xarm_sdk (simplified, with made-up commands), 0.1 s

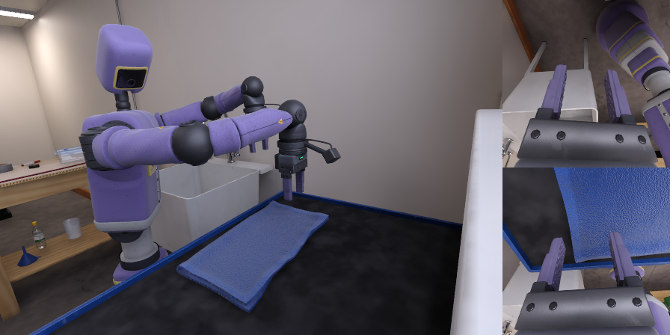R 466 -211 68, 0 -1 -100, -68 -73 1, 48. L 415 10 137, 4 -6 -100, -83 -55 0, 41. Camera 322 -791 293, 8 96 -26, 99 -10 -7
right.set_servo_cartesian([466.1, -211.5, 67.6, 179.5, -0.3, -42.8])
right.set_gripper_position(597)
left.set_servo_cartesian([415.2, 10.0, 136.6, 179.8, -4.2, -56.3])
left.set_gripper_position(511)

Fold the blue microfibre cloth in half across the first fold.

right.set_servo_cartesian([464.2, -212.7, 56.6, 179.5, -0.3, -42.6])
